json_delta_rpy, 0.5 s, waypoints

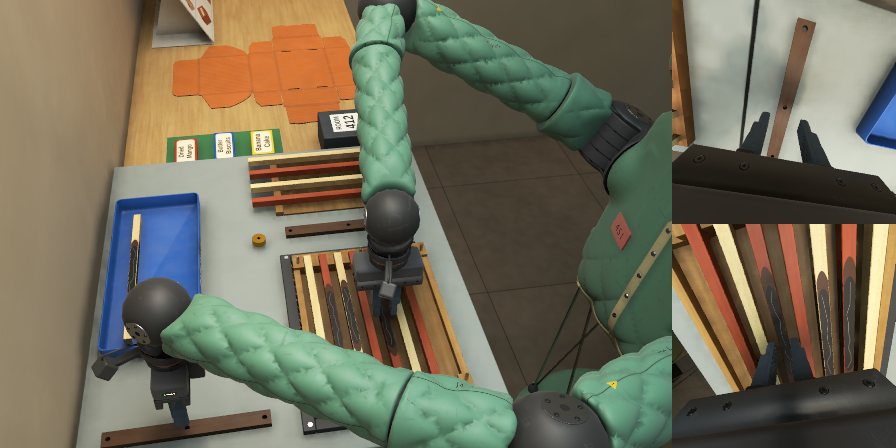R 632 33 49, 0 0 -100, 100 -3 0, 19. L 980 188 76, 0 0 -100, -2 -100 0, 40. Camera 865 814 966, -14 -73 -67, -98 18 0

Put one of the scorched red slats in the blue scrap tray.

{"right": {"position": {"x": 0.1, "y": 0.5, "z": -12.5}, "rotation": {"roll": -0.3, "pitch": 0.2, "yaw": 0.3}}, "left": {"position": {"x": 0.0, "y": 0.4, "z": 0.0}, "rotation": {"roll": 0.1, "pitch": -0.3, "yaw": 0.0}}}
